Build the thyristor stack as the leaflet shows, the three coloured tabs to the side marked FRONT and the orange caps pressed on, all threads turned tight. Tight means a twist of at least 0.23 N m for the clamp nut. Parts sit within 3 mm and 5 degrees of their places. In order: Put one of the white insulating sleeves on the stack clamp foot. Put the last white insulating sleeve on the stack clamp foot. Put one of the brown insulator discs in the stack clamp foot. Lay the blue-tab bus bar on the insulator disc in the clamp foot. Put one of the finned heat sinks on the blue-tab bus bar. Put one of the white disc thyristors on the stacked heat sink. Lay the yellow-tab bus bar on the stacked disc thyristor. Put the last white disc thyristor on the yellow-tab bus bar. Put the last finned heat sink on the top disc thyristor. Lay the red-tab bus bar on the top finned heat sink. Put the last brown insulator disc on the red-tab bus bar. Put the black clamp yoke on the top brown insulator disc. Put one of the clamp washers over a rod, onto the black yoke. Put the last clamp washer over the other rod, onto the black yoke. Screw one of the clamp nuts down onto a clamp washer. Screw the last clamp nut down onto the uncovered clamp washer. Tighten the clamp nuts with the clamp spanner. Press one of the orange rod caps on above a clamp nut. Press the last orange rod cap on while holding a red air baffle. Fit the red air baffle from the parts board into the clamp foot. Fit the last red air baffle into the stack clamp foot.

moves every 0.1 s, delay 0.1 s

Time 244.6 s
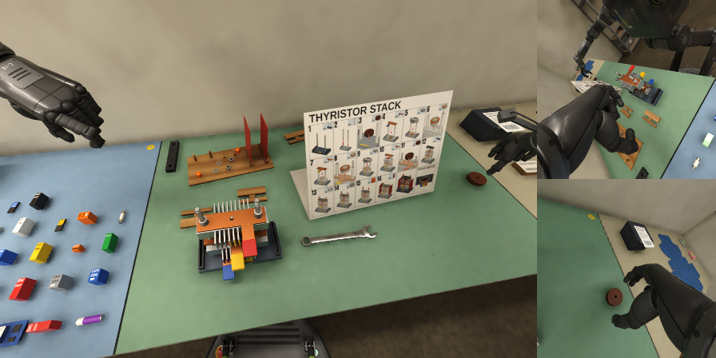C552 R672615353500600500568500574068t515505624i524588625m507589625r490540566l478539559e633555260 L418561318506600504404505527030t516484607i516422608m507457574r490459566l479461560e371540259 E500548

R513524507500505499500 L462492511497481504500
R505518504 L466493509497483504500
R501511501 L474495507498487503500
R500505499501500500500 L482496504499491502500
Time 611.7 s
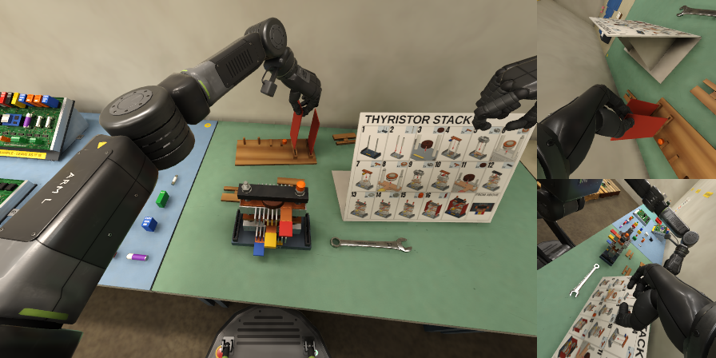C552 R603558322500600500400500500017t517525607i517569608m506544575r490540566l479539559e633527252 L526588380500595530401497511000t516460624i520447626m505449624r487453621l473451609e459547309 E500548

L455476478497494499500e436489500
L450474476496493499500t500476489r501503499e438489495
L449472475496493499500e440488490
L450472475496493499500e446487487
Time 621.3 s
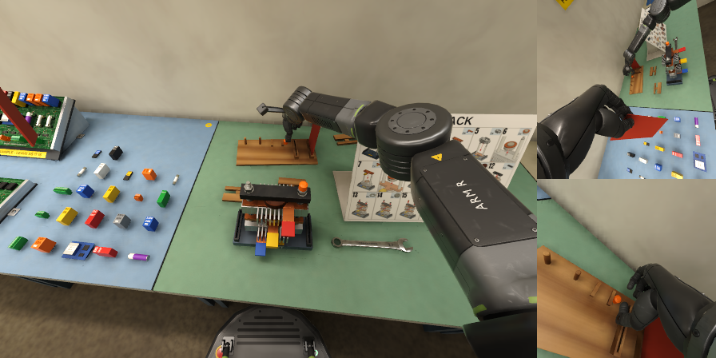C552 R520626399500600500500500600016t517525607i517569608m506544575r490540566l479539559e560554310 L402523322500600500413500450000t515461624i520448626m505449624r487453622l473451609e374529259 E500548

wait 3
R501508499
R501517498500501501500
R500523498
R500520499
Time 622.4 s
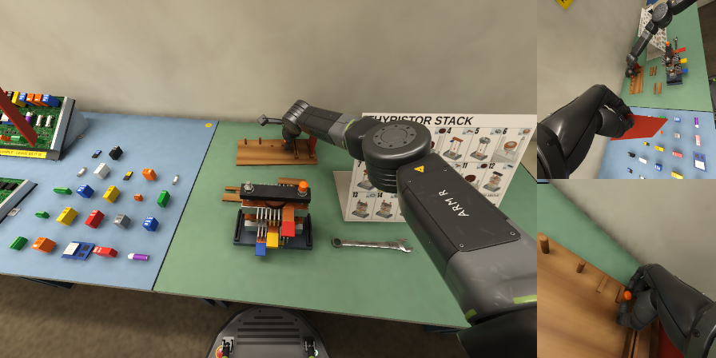C552 R520636399500600500500500600015t517525607i517568608m506544575r490540566l479539559e557562309 L402523322500600500413500450000t515461624i520448626m505449624r487453622l473451609e374529260 E500548

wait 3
R500500498t500502500i500498501
Rt500504500i500495500
hold
R501500498t500504500i500495500
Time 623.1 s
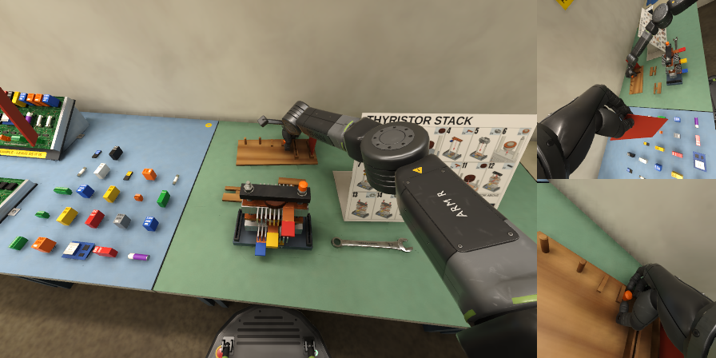C552 R520636399500600500500500600013t517527607i517567608m506544574r490540566l479539559e557562309 L402524322500600500413500450000t515461624i520448626m505449624r487453622l473451609e374529260 E500548

Ri501495500
hold
R501499499t501502500i501495500 Lt499478490m500504498r501504498
Rt500503500i500496501
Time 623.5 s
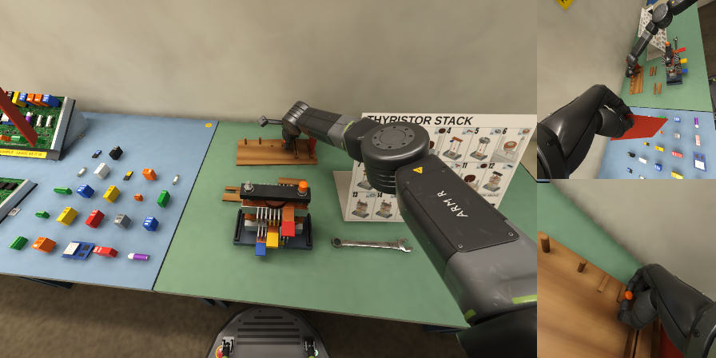C552 R520637399500600500500500600006t517531606i518561607m506544574r490540566l479539559e557562309 L402524322500600500413500450000t515461624i520448626m505449624r487453622l473451609e374529260 E500548

Rt501500499i500499499
Rt500504497i500496497m500500497r500501498l500500498
Rt501508495i501493495r500500497
Rm500500497l501500497
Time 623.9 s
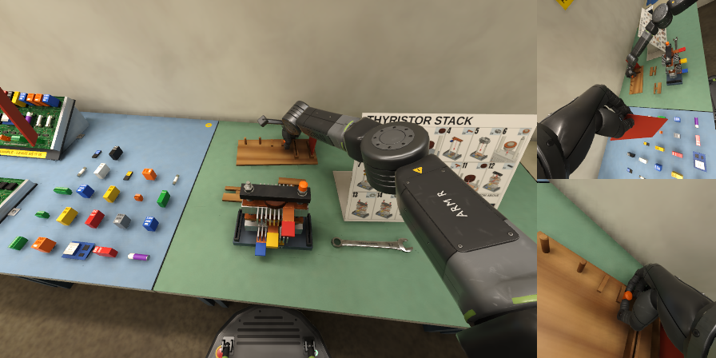C552 R520637399500600500500500600005t517532606i518559607m506544573r490540565l478539558e557562309 L402524322500600500413500450000t515461624i520448626m504449624r487453622l473451609e374529260 E500548

Rt501508497i502491497m500500497r500500497
Rm500500497r500500497l501501498
R501498499i502491496m500500497l501501498
R501493499m500500497r500500497l500500498
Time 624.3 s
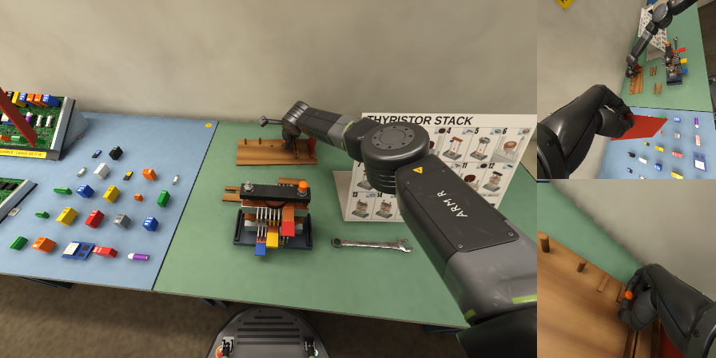C552 R520636399500600500500500600004t518532606i519559608m506544570r490540562l479540556e557562309 L402523322500600500413500450000t515461624i520448626m504449624r487453622l473451609e374529260 E500548

R501485499m500500497l500500498
R501476499
R501473498i501491495m500500497r500501498l500501498
R501477498e504483502
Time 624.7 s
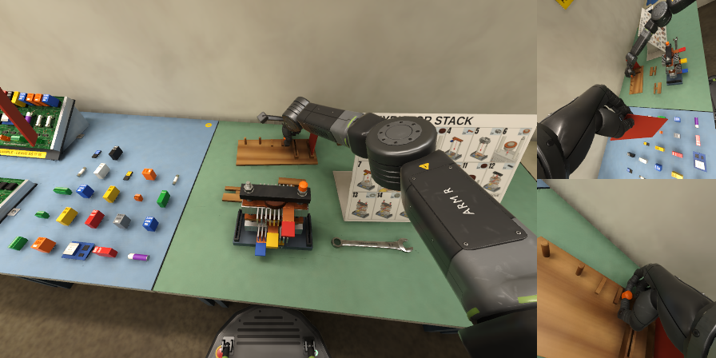C552 R520632399500600500500500600004t518533606i519559608m506544566r490540559l479540554e559559309 L402524322500600500413500450000t515461624i520448626m504449624r487453622l473451609e374529259 E500548

R501483498
R501490499m500501498r499501498l500501499
hold
hold
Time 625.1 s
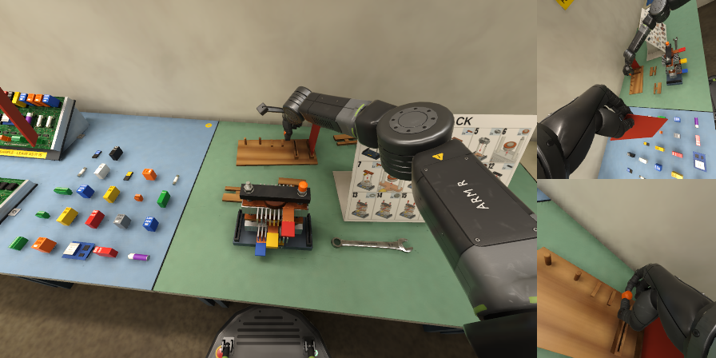C552 R520626399500600500500500600004t518533606i519559608m506544564r490541557l479541552e561554310 L402524322500600500413500450000t515461624i520448626m504449624r487453622l473451609e374529260 E500548

Rr500502499l500500499
hold
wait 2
R501489498
R500478496
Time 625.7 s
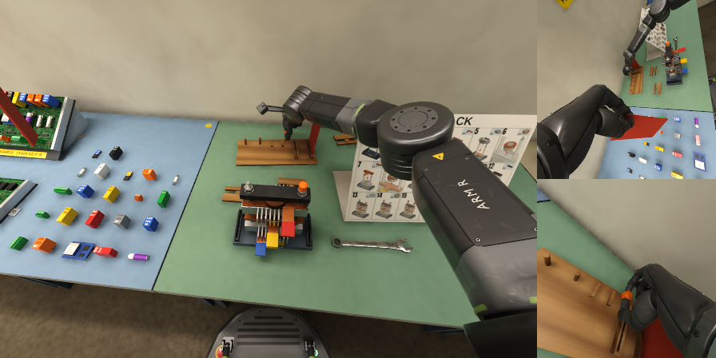C552 R520625399500600500500500600004t518533606i519559608m506545563r490543556l478542551e561553310 L402524322500600500413500450000t515461624i520448626m504449624r487453622l473451609e374529259 E500548

R498465488
R494461477
R491463464500501500500e522460497
R487469454e521461494
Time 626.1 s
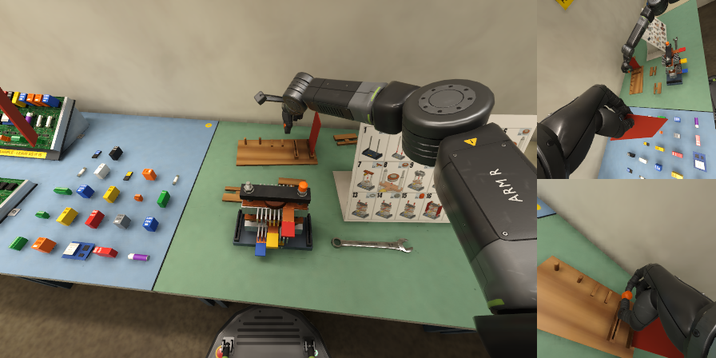C552 R518613394500600501500499600004t518533606i519559608m506545563r490543556l478542551e566545309 L402524322500600500413500450000t515461624i520448626m504449624r487453622l473451609e374529259 E500548

R486475448499501500500e518463492
R485476447499501500500
R485477447
R485477448499501500500
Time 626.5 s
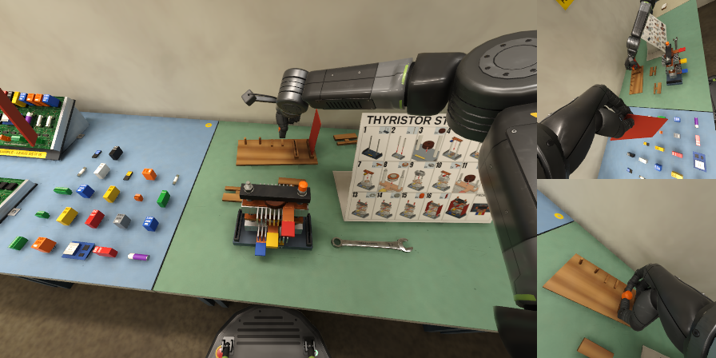C552 R512602373500600501502499600004t518533606i519559608m506545563r490543556l478542551e575528306 L402523322500600500413500450000t515461624i520448626m504449624r487453622l473451609e374529260 E500548

R485477448499501501500e503475492
R485476448499501501500e500473491
R485477447
R485476447499501500500
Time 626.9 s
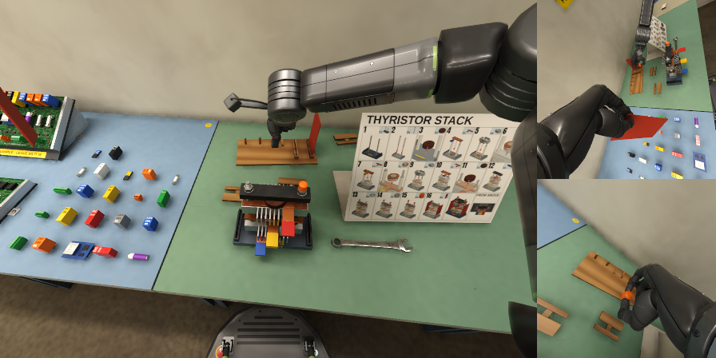C552 R507595356499600501503500600004t518533606i519559608m506545563r490543556l478542551e577521303 L402523322500600500413500450000t515461624i520448626m504449624r487453622l473451609e374529260 E500548

R485477447499502500500
R485476448e490478492
R485477448499501500500e488477491
R484477448e486476490
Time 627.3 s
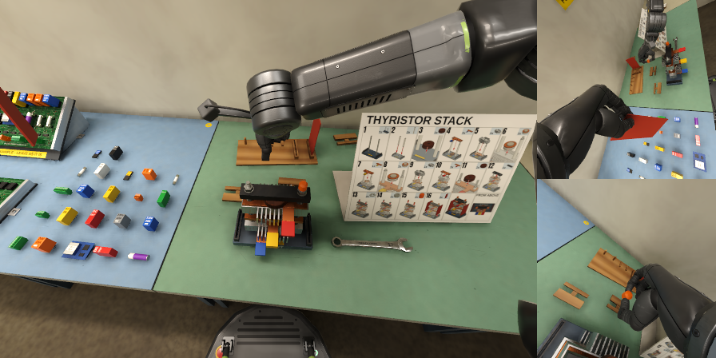C552 R501586336499600500505500600004t518533606i519559608m506545563r490543556l478542551e575513300 L402524323500600500413500450000t515461624i520448626m504449624r487453622l473451609e374529260 E500548

R485478450499501501500e485478490
R486479452499501501500
R489486459
R492495469499501500500
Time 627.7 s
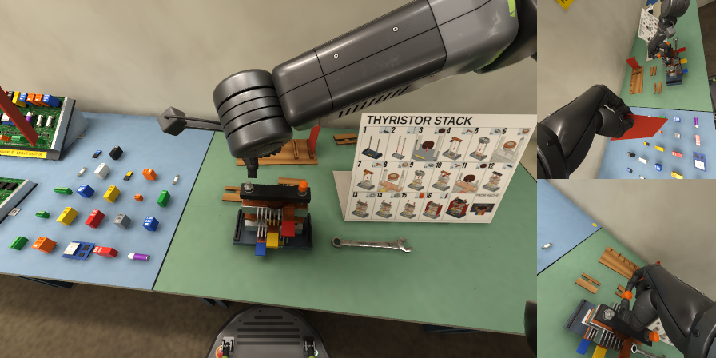C552 R495578318498600500507500600004t518533606i519559608m506545563r490543556l478542551e570504296 L402524323500600500413500450000t515461624i520448626m504449624r487453622l473451609e374529260 E500548

R495502481
R498506491
R500506497
hold
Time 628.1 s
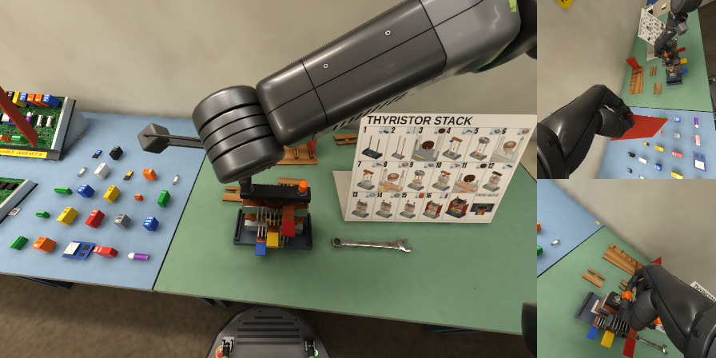C552 R493580311498600499507501600004t518533606i519559608m506545563r490543556l478542551e566502296 L402524323500600500413500450000t515461624i520448626m504449624r487453622l473451609e374529260 E500548

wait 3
R501499499
hold
hold
R502502499
R502506498
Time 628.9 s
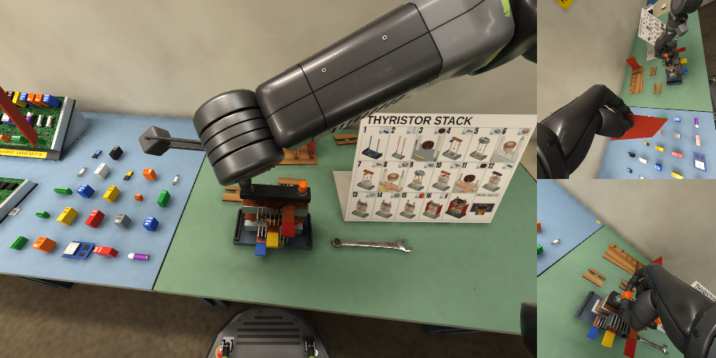C552 R493580311498600499507501600004t518533606i519559608m506545563r490543556l478542551e566503296 L402524323500600500413500450000t515461624i520448626m504449624r487453622l473451609e374529260 E500548

R502508498
R501507499
R501505500
R501504499
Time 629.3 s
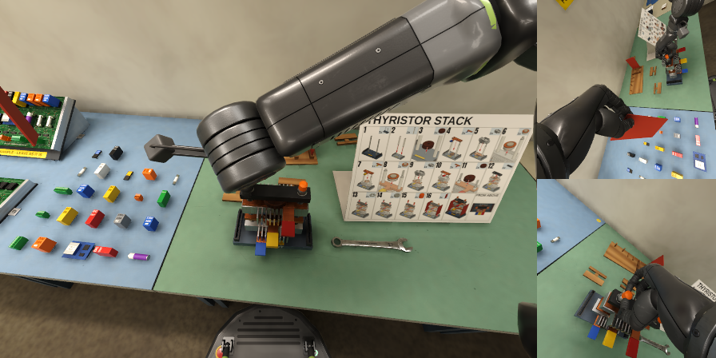C552 R493583311498600499507501600004t518533606i519559608m506545563r490543556l478542551e566504297 L402524323500600500413500450000t515461624i520448626m504449624r487453622l473451609e374529260 E500548

R501503499
R501501499
hold
hold
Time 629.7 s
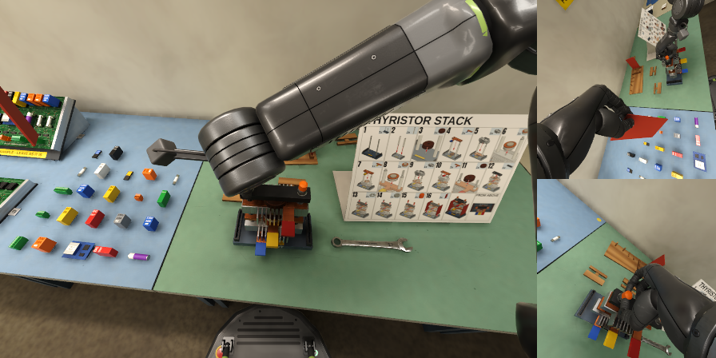C552 R493584311498600499507501600004t518533606i519559608m506545563r490543556l478542551e565505298 L402524323500600500413500450000t515461624i520448626m504449624r487453622l473451609e374529260 E500548

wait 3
Rt500504498i501495497
Rt501500500i500499500
Rt500499500i500501500
Rt500498500i500502500
Rt500497501i500502500
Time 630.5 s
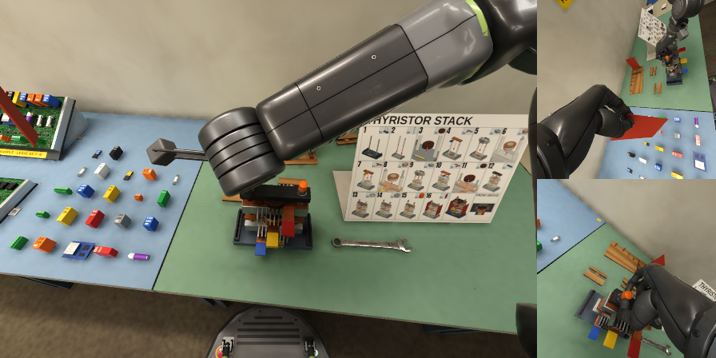C552 R493584311498600499507501600006t518531607i519561608m506545563r490543556l478542551e565505298 L402524323500600500413500450000t515461624i520448626m504449624r487453622l473451609e374529260 E500548

Rt500496501i500503499 Lt498479491
Rt500496500i500504500
Rt499498499i499504500m500499505r500499502l500499501
Rm500498507r500498506l501498506
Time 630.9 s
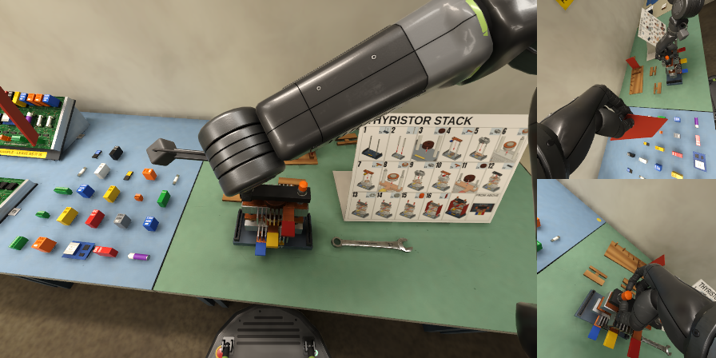C552 R493584311498600499507501600012t518527607i519564608m506545563r490543556l478542551e565505298 L402524323500600500413500450000t515461624i520448626m504449624r487453622l473451609e374529260 E500548

Rm500499509r500498504l500499504
R501496499m500500506r500499507l500499503
R501490499m500501504r500499505l501499503
R501485499m500500503r500499505e501491494
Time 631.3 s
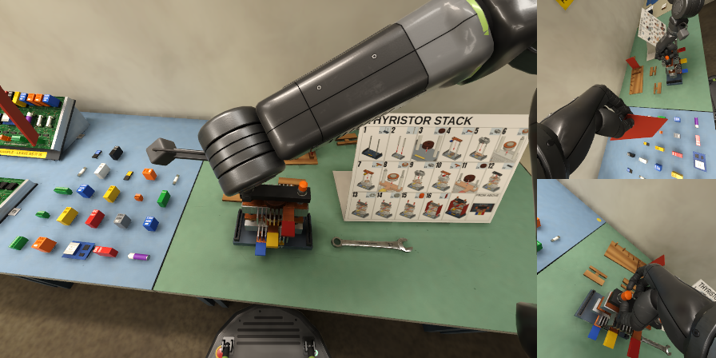C552 R493583311498600499507501600012t517527606i518566608m506543572r490541563l478539556e566504297 L402524323500600500413500450000t515461624i520448626m504449624r487453622l473451609e374529260 E500548

R501486499501500499500m500500502r500500502l501499503
R501490499501500498500r500500501
Rl500500501
Rl500500501
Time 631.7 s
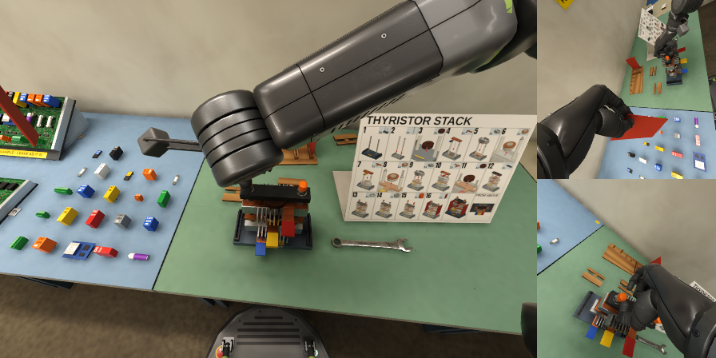C552 R493579311500600500507500600012t517527606i518566608m506543574r490540566l479538558e565502296 L402524323500600500413500450000t515461624i520448626m504449624r487453622l473451609e374529260 E500548

hold
Rt500505500i500495500
hold
Ri500495500
Ri501495500
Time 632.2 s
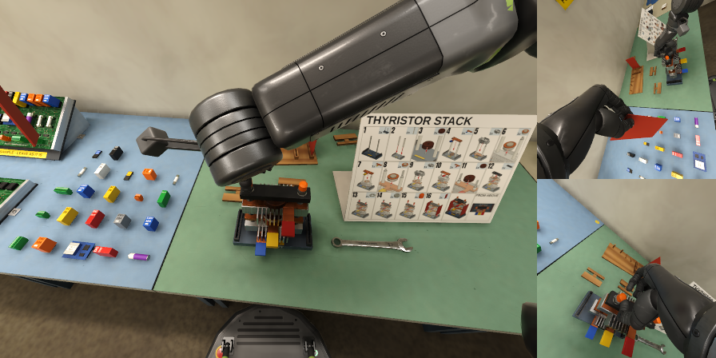C552 R493579311500600500507500600006t517531606i518562608m506543574r490540566l479538559e565501295 L402524323500600500413500450000t515461624i520448626m504449624r487453622l473451609e374529260 E500548

Rt501501500i501495500
Rt501502500i501495500
Rt500503500i500495500
Rt500504500i500495500
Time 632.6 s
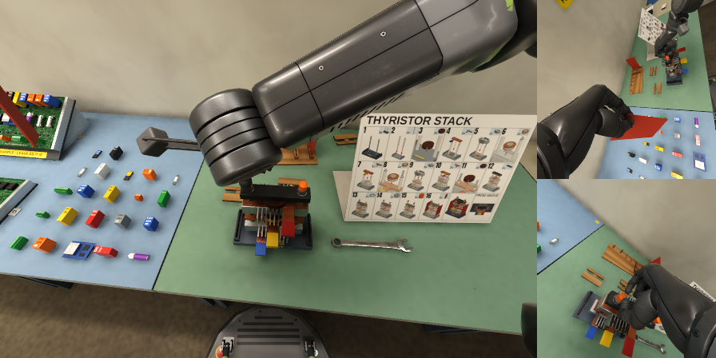C552 R494579311500600500507500600002t518533607i519557608m506543574r490540566l479538559e565502296 L402524323500600500413500450000t515461624i520448626m504449624r487453622l473451609e374529260 E500548

Ri501495500
Rt500503500
Rt500503500
Rt500503500
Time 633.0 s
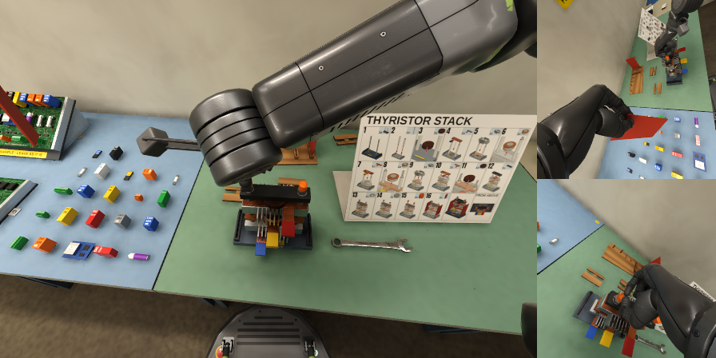C552 R494579311500600500507500600000t518537607i520552608m506543574r490540566l479538559e565502296 L402524323500600500413500450000t515461624i520448626m504449624r487453622l473451609e374529260 E500548

Rt500504500
R501501499t500505499
R501503499t500502498i500497498l500501500
R501505498t500502498m500500497r500500497l500501498
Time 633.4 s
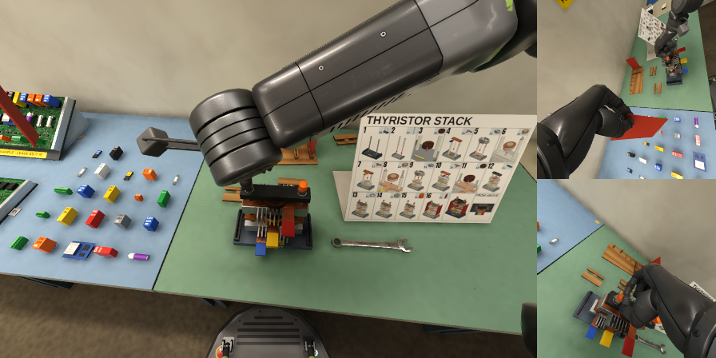C552 R493579311500600500507500600000t518540607i520552609m506543574r490540566l479538559e565502296 L402524323500600500413500450000t515461624i520448626m504449624r487453622l473451609e374529260 E500548

R501505498l501500497
R501506498m500500497r500500497l501500497
R502508497t501505498i501495498m500500497r500501498l500501498
R502510496t502511494i502490494m500500497r500501498
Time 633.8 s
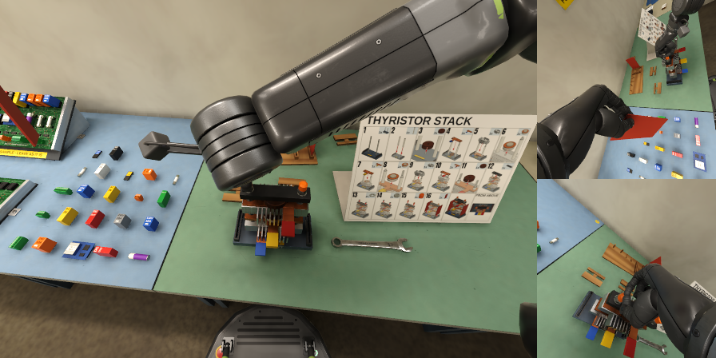C552 R493581311499600500508500600000t517540606i520551607m506544571r490540563l479539557e565502296 L402524323500600500413500450000t515461624i520448626m504449624r487453622l473451609e374529260 E500548

R502511497t503516491i503485491m500500497r500500497l500501498
R502513497m500500497r500500497l500501498
R502513497m500500497
R502513496m500500497r500501497l500501498
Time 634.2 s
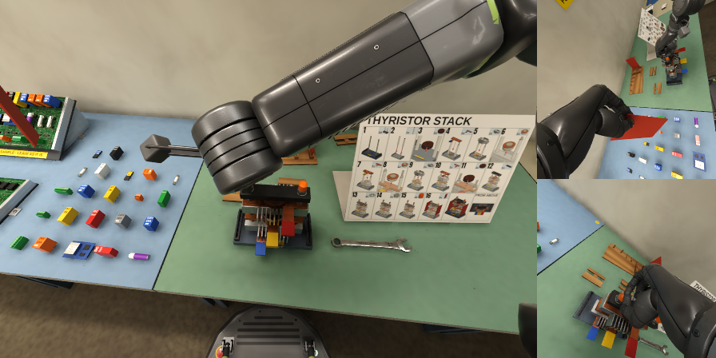C552 R493581311499600501508499600000t517540605i520550606m506544568r490541560l479540554e564503297 L402524323500600500413500450000t515461624i520448626m504449624r487453622l473451609e374529260 E500548

R502514496m500500497l500501498
hold
Rm500501498r499501498l500500498
Rl500500499
Rm500501499
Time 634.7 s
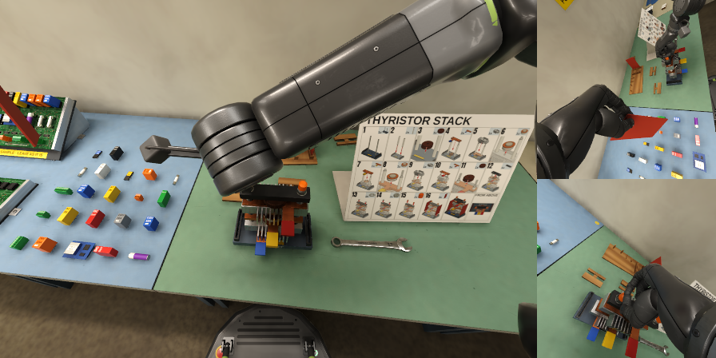C552 R493581311499600502508498600000t517540604i520551606m506545563r490542556l478542551e564503297 L402524323500600500413500450000t515461624i520448626m504449624r487453622l473451609e374529260 E500548

R502513496t502514493i502487493r500501499
R502509497t502511495i502490495
R502504498t501509497i501491497
R502500499t501507498i501493498
R502496500t501506498i501494498
R502495500t501505498
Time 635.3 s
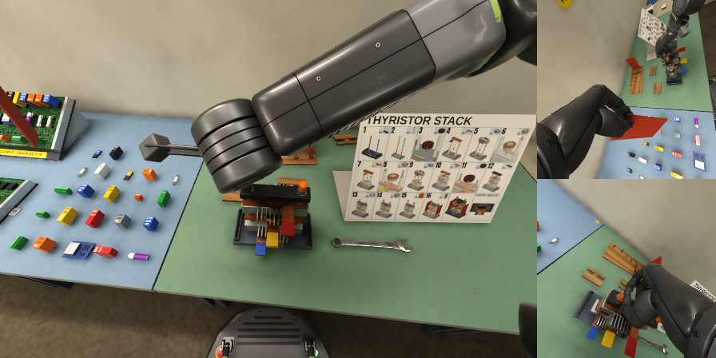C552 R493581311499600500508500600000t517540605i520550607m506545563r490543556l478542551e565503296 L402524323500600500413500450000t515461624i520448626m504449624r487453622l473451609e374529260 E500548

R502493500i501495498
Rt501501499i499500499m500499502r500499502l500500501
Rt500493501i497509500m500500506r500498506l501499503
Rt500488500i497515500m500499510r500499506l501497506
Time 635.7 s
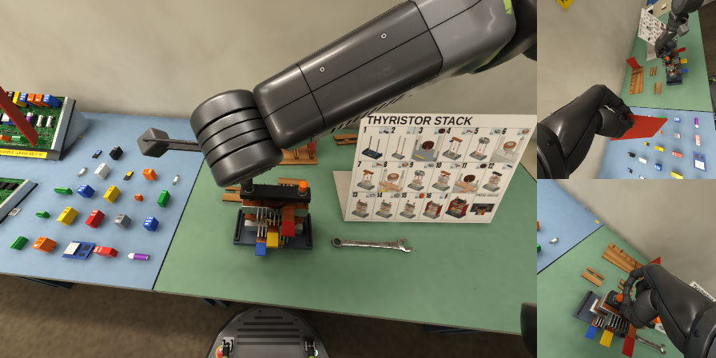C552 R494579311500600500507500600000t518540606i521551607m506544564r490542557l478542551e566502296 L402523323500600500413500450000t515461624i520448626m504449624r487453622l473451609e374529260 E500548

Rt500490500i498515501m500499509r500498508l501498507
Rt500492501i498509501m500500505r500499505
Rt500496500m500500502l500500503
R501499499t500498500r500500502
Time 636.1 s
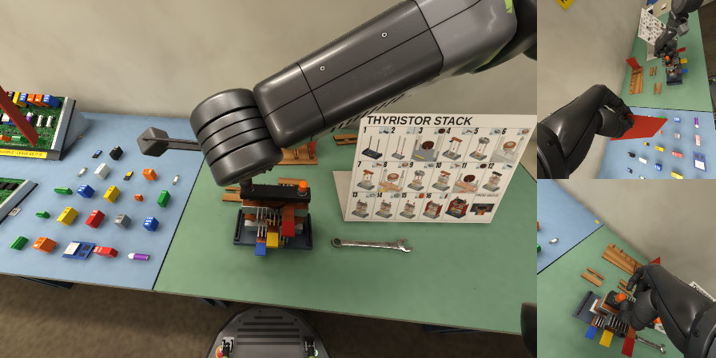C552 R494579311500600500507500600010t518529606i518566608m506543573r490540565l479539558e566502296 L402524323500600500413500450000t515461624i520448626m504449624r487453622l473451609e374529260 E500548

R501500499r500500501
R501506499
R501512499e493503502
R501514499
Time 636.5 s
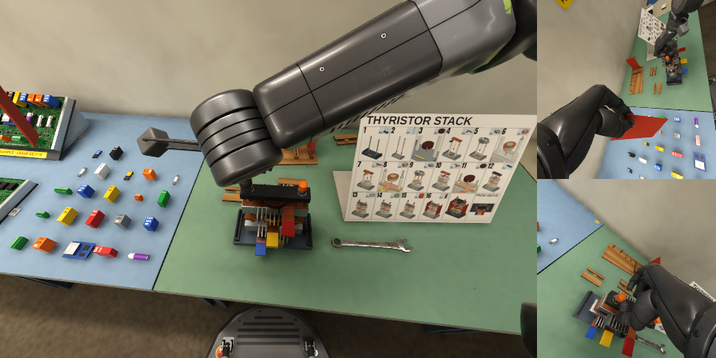C552 R494581311500600500507500600012t518527606i517566608m506543574r490540566l478539559e565503296 L402524323500600500413500450000t515461624i520448626m504449624r487453622l473451609e374529260 E500548

R501511499
R501506499
hold
hold
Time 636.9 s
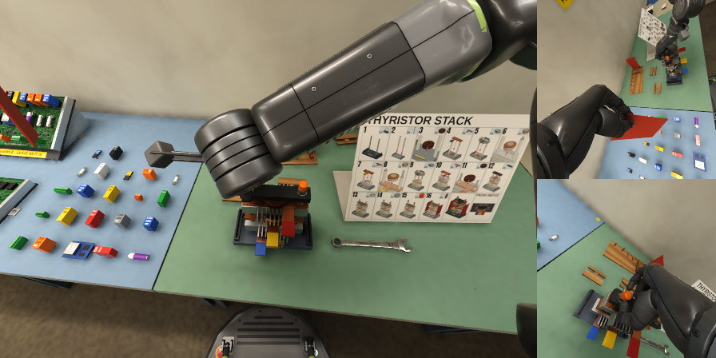C552 R494584311500600500507500600012t518527606i517566608m506543574r490540566l478539559e564504297 L402523323500600500413500450000t515461624i520448626m504449624r487453622l473451609e374529260 E500548

Rt500503500i500497500
Rt500505500i501495500
Ri501495500
Ri501495500
Rt500502500i500495500
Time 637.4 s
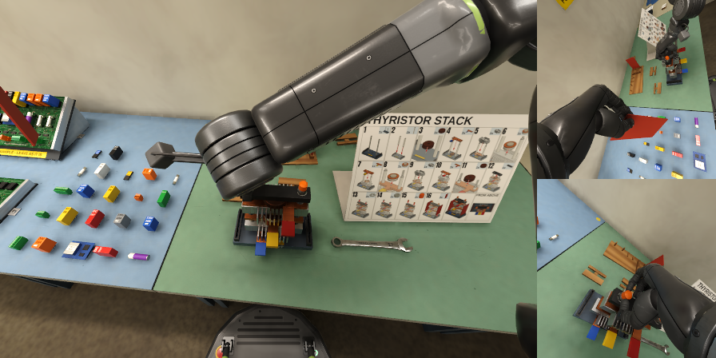C552 R494584311500600500507500600006t518531606i518562608m506543574r490540566l478539559e564504297 L402523323500600500413500450000t515461624i520448626m504449624r487453622l473451609e374529260 E500548

Rt500497500i500499500
Rt500500499i500498498m500500499r500500499l501500499
Rt500502498i501497497m500500497r500500497l501500497
hold
Rt500503499i500496499m500500497r500500497
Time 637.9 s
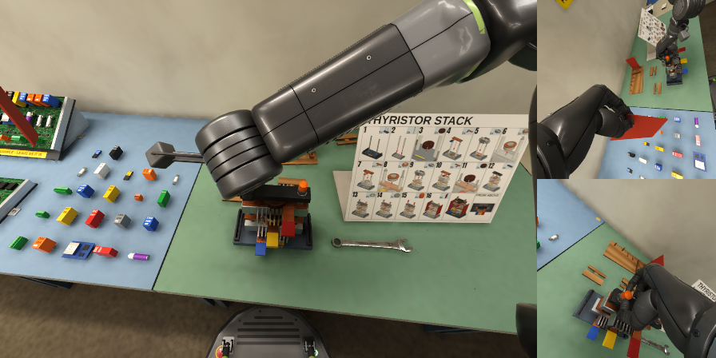C552 R494585311500600500507500600005t518532606i518560607m507544572r490540564l479539557e564504297 L402524323500600500413500450000t515461624i520448626m504449624r487453622l473451609e374529260 E500548

Ri500495499m500500497r500500497l500500498
R501498499m500500497l500500498
R501497499i501495498m500500497r500500497l500501498
R501497499m500500497r500501497l500501498
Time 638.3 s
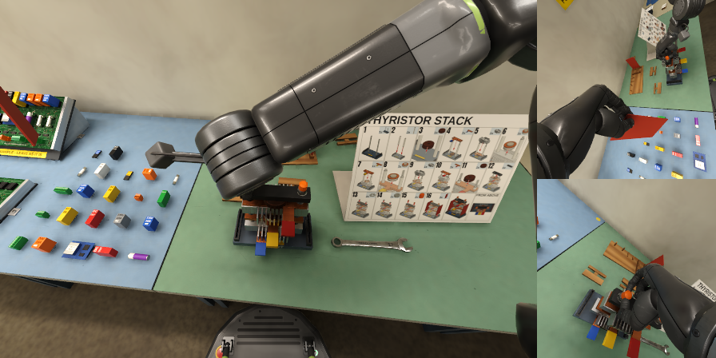C552 R494584311500600500507500600004t518532606i518560608m507544568r490540561l479539555e564504297 L402523323500600500413500450000t515461624i520448626m504449624r487453622l473451609e374529260 E500548

R501497499
Rm500501498l500501498
hold
Rm500501498r500501499
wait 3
